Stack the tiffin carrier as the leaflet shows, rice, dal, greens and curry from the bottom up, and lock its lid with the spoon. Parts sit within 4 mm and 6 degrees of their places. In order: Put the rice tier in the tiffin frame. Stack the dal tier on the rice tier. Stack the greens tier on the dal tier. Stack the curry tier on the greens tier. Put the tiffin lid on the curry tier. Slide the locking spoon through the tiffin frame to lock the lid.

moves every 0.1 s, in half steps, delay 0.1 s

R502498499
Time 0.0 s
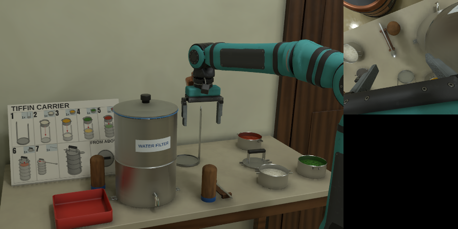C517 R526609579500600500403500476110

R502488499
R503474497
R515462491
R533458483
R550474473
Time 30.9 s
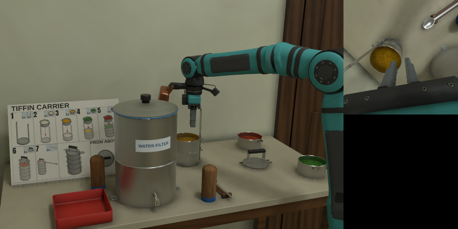C517 R523625627500600501499501400021

R640466454500564500500
R650486456500572500500
R653498460500574498500
R657510466499576498500
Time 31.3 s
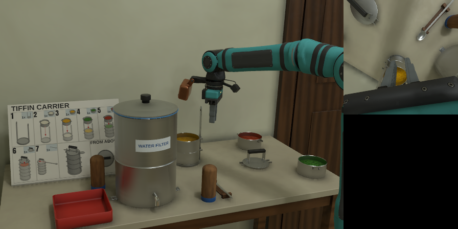C517 R543620620499600501467500406021

R655518474499576498500
R658526483500576500500
R656530491500576500500
R656536500502574499500
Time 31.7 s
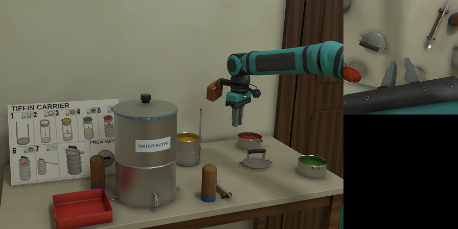C517 R566623617500600500434500425021

R654540505500574497500
R654542509500574497500
R654544508499576497500
R654546507501576498500
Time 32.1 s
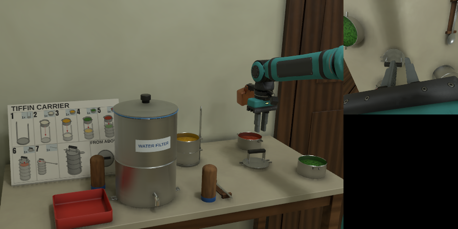C517 R589629618500600500410500456021

R653550505501574498500
R650556503501566498500
R643562500500556498500
R623570497500542498500
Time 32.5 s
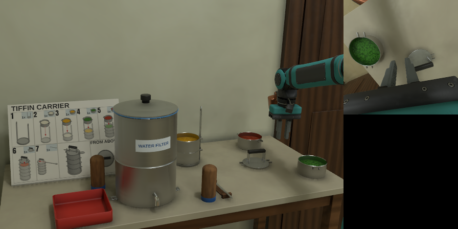C517 R611637619499600500400499492021

R600574497500528498500
R568570497
R540558500
R520538501502502498500
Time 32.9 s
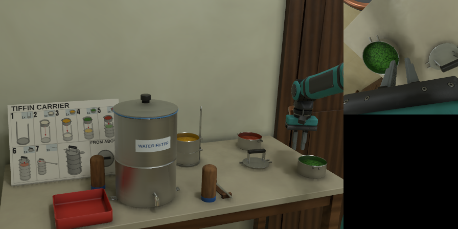C517 R626647618499600499400499508021

hold
hold
hold
R500498498
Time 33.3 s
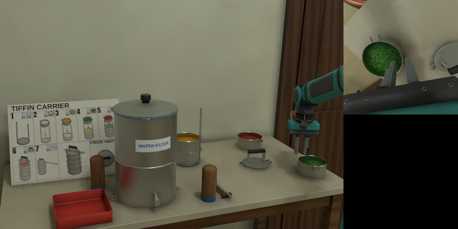C517 R628651618500600500400500508021

hold
hold
R500498498
R498498498
R498500498
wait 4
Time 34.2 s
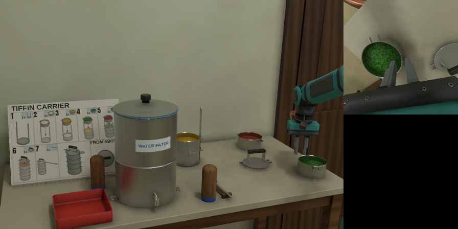C517 R627651618500600500400500508021

R498514496
R498530496
R498544496
R498550496
R500544498
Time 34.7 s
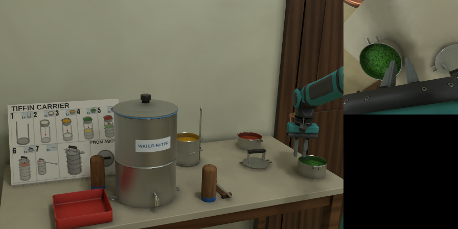C517 R627655618500600500400500508021

R500536498
R500524498
hold
hold
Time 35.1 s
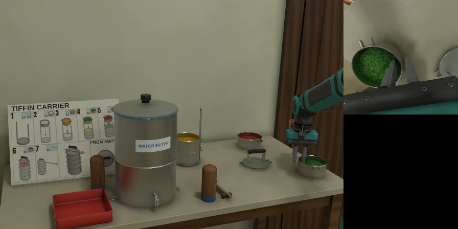C517 R627661618500600500400500508021

R500498498500500500480
hold
hold
hold
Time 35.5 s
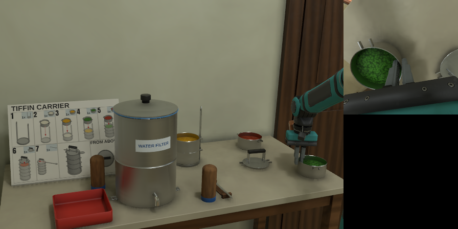C517 R627662618500600500400500508004

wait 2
R500482500
R496464500500498500500
R478436502500496500500
R458416501500492498500
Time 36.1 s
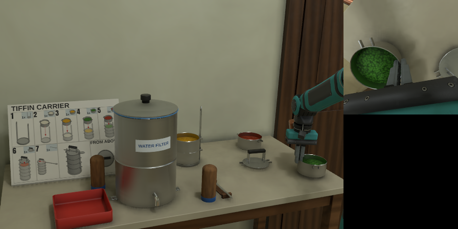C517 R627660618500600500400500508004

R430400505500482498500
R408394508500468498500
R392394509500452500500
R386396509500440500500
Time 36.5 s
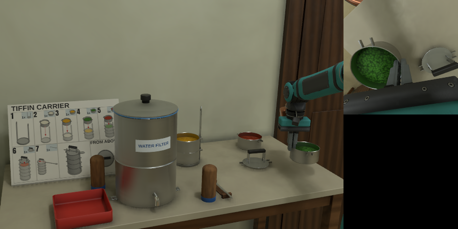C517 R617646619501600500400501498004

R383398510500430500500
R382398510500424500500
R381398510500422502500
R380398511499420502500
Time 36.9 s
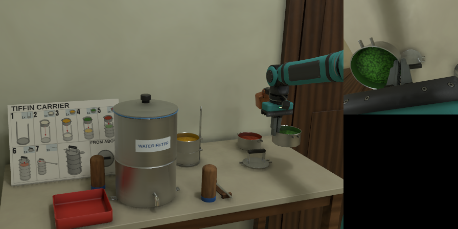C517 R599631621501600500407501464004

R381398510499420502500
R381398510500420500500
R381398510500420500500
R380398510500420500500
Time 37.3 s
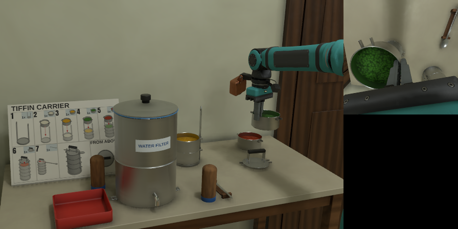C517 R582616623500600500429500429004

R378400511500420500500
R375406512500420500500
R370412511500420500500
R367420512500422500500
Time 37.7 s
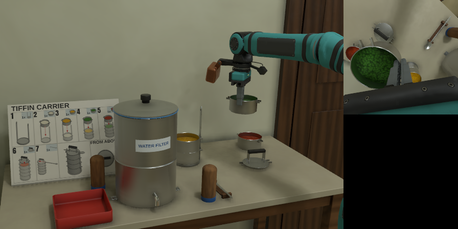C517 R564602624501600500464500407004

R363430512500422500500
R358444515500424500500
R355462515500432500500
R354480517500444500500
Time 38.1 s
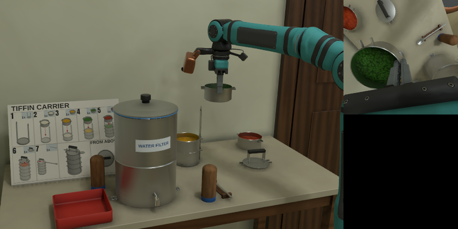C517 R543592626501600500503500400004

R369504514500458502500
R389524512500472502500
R423536509
R455538506
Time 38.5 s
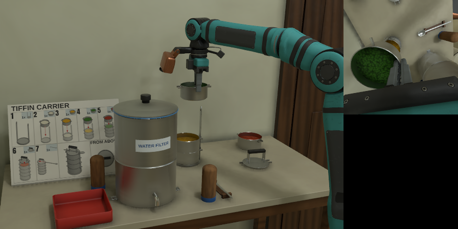C517 R524593628501600499525499403004

R479528503
hold
hold
hold
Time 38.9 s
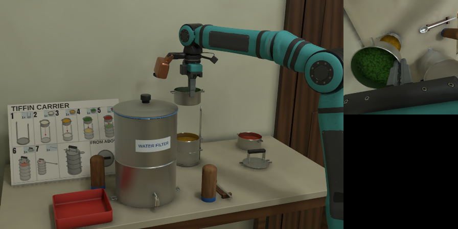C517 R520598629501600499526499404004

R502496499502500501500
R502496499
R502498499
R502506499504498501500
R502516499
R502528499
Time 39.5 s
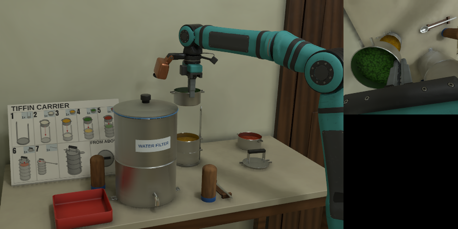C517 R519598629501600500527499404004

R502538499
R502546499
R502550499
R504554499
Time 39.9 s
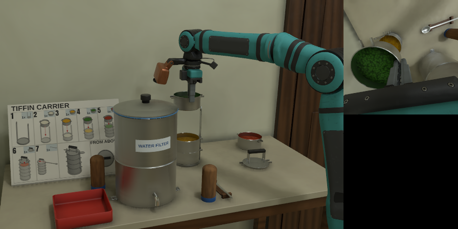C517 R519604629500600500527500404004

R502560499
R502572499
R502580499
R502588499
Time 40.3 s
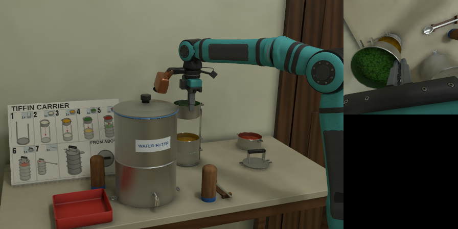C517 R519613629500600501527500404004

R502588499
R502578499
R502564499
R502548499
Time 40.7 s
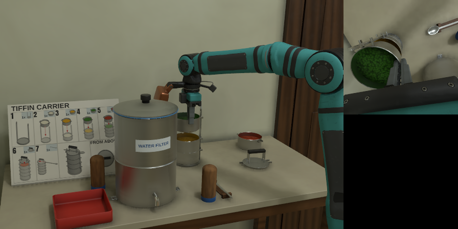C517 R519627629500600500527500404004

R502534499
R502526499
R502518499
hold
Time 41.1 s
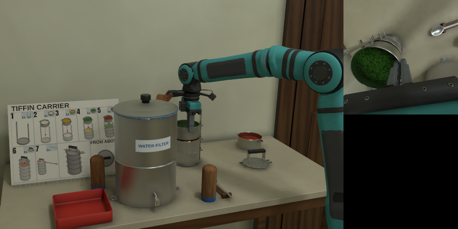C517 R519634629500600500527500404004

hold
hold
hold
hold
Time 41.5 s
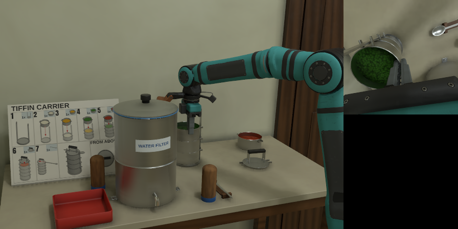C517 R520636629500600501527501404004

hold
hold
R504496501
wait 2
R504498499500500500517
R502498499
hold
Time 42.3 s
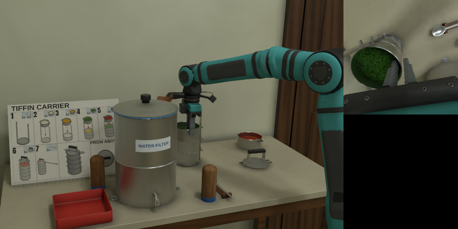C517 R520636629500600500527500404021

hold
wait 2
R505482497
R509464496
R532440488
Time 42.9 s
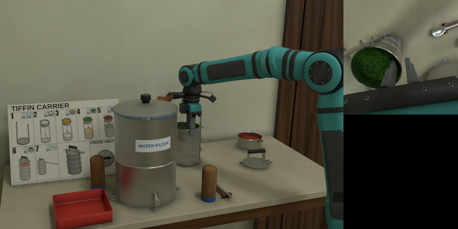C517 R520635629500600500527500404021

R559426482500502500500
R592420485500508500500
R616424495500512500500
R631438520500518500500
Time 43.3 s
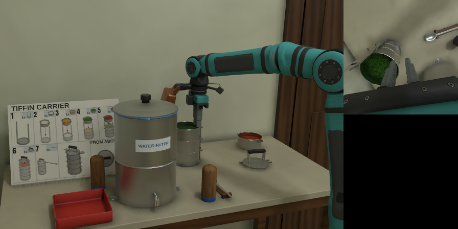C517 R528625627500600501526500403021

R637454546500522500500
R636472569500526498500
R631486586500526498500
R626502596500526498500
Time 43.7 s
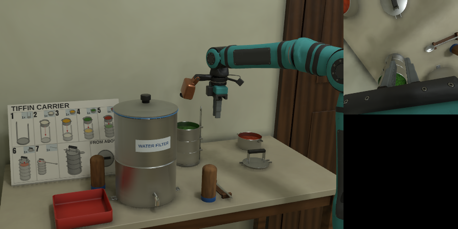C517 R548618634500600500515500401021

R621518603500526500500
R616534604500526500500
R611548604502528500500
R603564601502528498500
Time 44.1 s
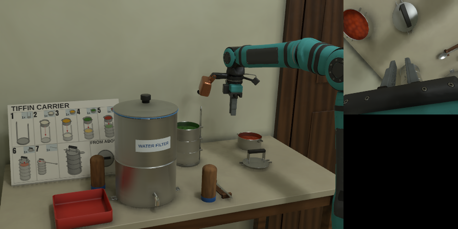C517 R565621649500600500502500400021

R598576600502526498500
R590590594500524498500
R583602588500522500500
R570604575502518500500
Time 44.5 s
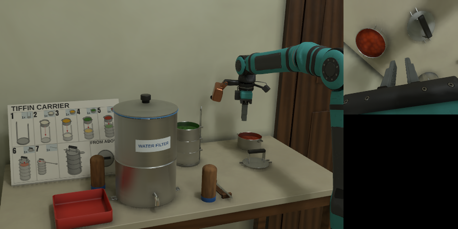C517 R580632663500600500488500401021

R556602559502512500500
R539584540
R523566524
R512540512
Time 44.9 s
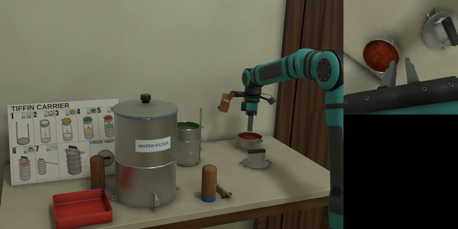C517 R588647672500600500482500402021

hold
hold
R500500500
hold
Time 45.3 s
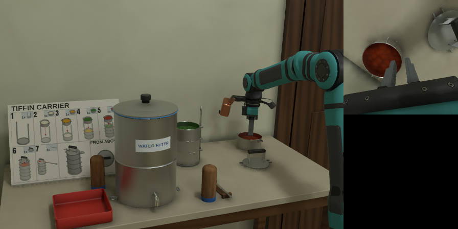C517 R589651674500600500481500402021

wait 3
R500498498
hold
hold
R500508498
R499518496
R499532496
R499540496
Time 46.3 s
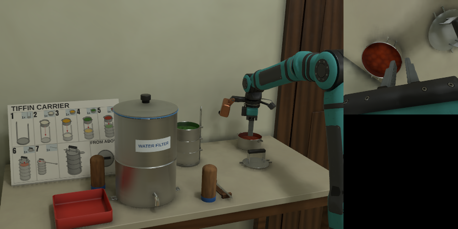C517 R589652674500600501482501402021

R500542498
R500538498
R502530498
R502522498
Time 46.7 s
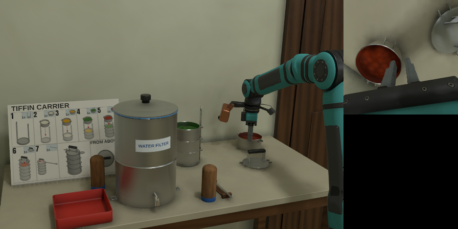C517 R588658673500600500482501402021

R502514498
hold
hold
R500500498500500500479
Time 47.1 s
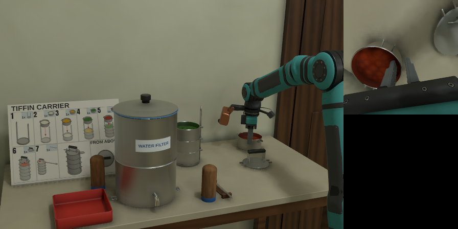C517 R589661673500600501482501402021

hold
hold
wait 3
R500482498
R497462496500498500500
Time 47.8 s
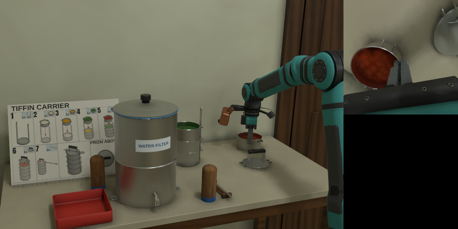C517 R589662673500600500481500402004

R484430491500496500500
R470402483502490500500
R452380472502480500500
R439370466502470500500
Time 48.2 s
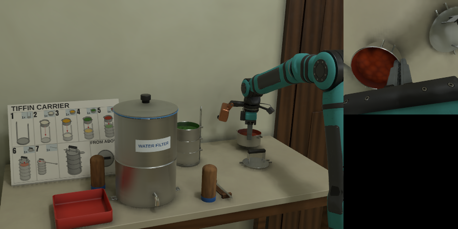C517 R587655672500600500483500401004

R430366462502460500500
R425370460500454500500
R426370460500448500500
R426372457500446500500
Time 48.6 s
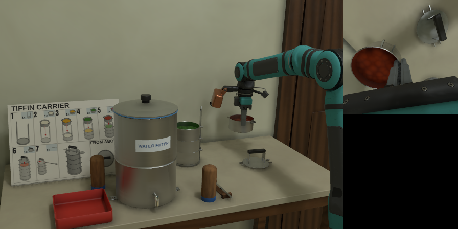C517 R577636667500600500501500400004

R427372458502446500500
R429372459502446500500
R427372457502446500500
R428374456500446500500
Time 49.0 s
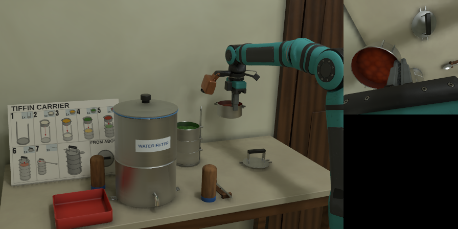C517 R566618661501600500528500404004

R422378452500446500500
R417386447500446500500
R408402439502446501500
R400420429502446501500
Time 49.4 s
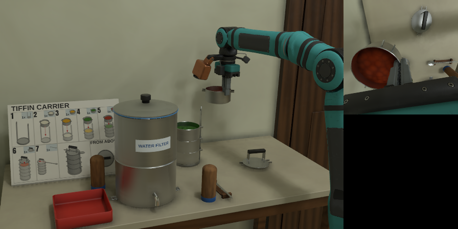C517 R555600655501600500554500416004

R392446420502450501500
R389472415500454500500
R395502419500464500500
R412526429499476501500
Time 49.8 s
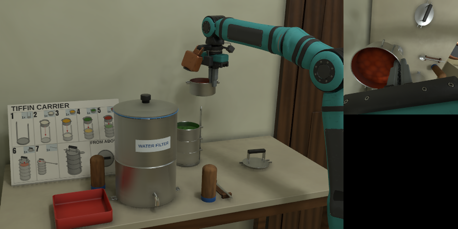C517 R539591644501600501574500433004

R438538450500486503500
R464540469
R483528483
R494516492
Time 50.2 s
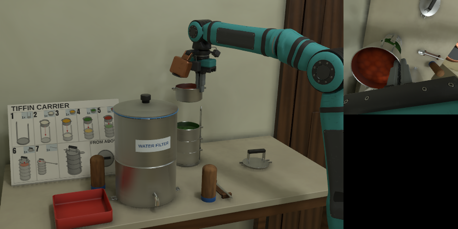C517 R528595635501600501581500441004

hold
hold
hold
hold
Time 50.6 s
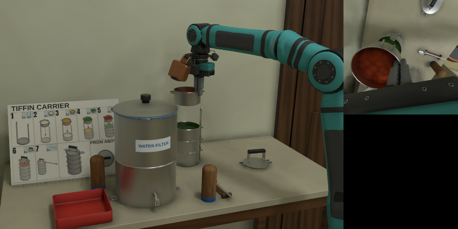C517 R527598634500600500581500442004

hold
hold
R504496499
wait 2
R504506499
R504518499
R504532499
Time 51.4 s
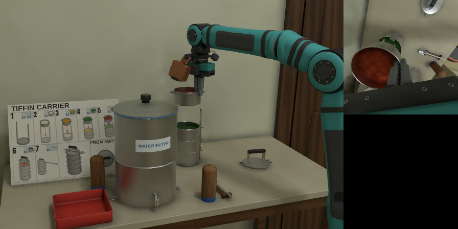C517 R527598634500600500581500442004

R503540498
R503546498
R502552499
R502558499
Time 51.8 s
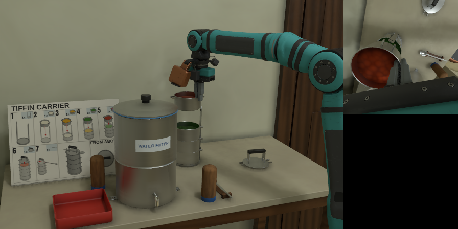C517 R527604634500600500581500442004

R502564499
R503564498
R503560498
R503548498
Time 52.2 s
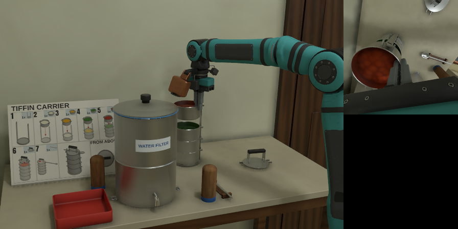C517 R527614634501600500581500442004

R502538499
R502528499
R502520499
hold
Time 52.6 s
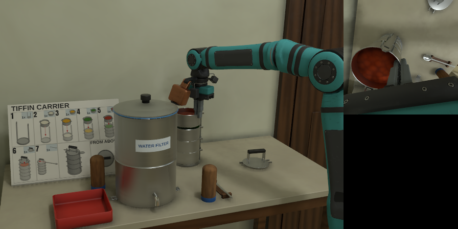C517 R527621634500600500581500442004

hold
R502498499
hold
hold
R502498499500498500517
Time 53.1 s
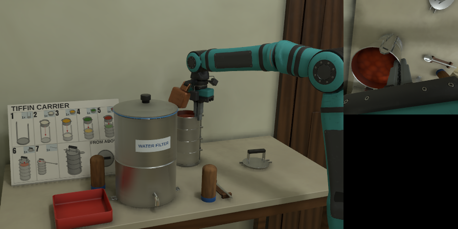C517 R527623634500600500581500442004

hold
hold
hold
hold
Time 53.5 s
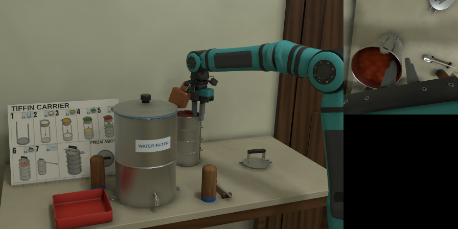C517 R527623634500600500582500442021

hold
R504482499
R509466496500502500500
R527450486501504502500
R551444476501510502500
R585460471500520500500
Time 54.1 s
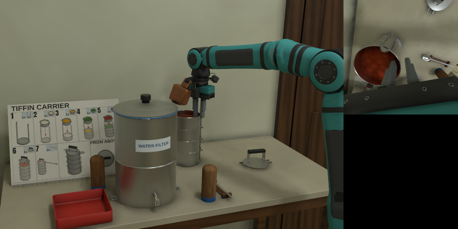C517 R529619634500600500581500441021

R614482473500530500500
R633512486500540500500
R644536497500546500519
R644552509500550500500
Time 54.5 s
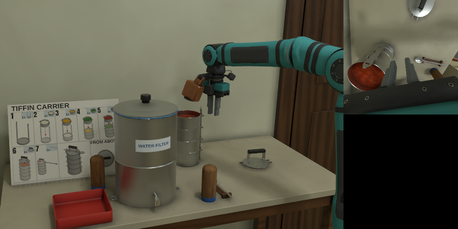C517 R544617630500600501571500430021

R643564515500550500500
R639570518500550500500
R636576520500550500500
R632584520500550500500
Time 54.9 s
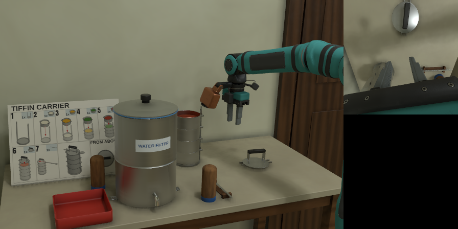C517 R565626633500600500551500414040

R625590521501548498500
R609592518501540498500
R587588513501528498500
R560576509501518498500
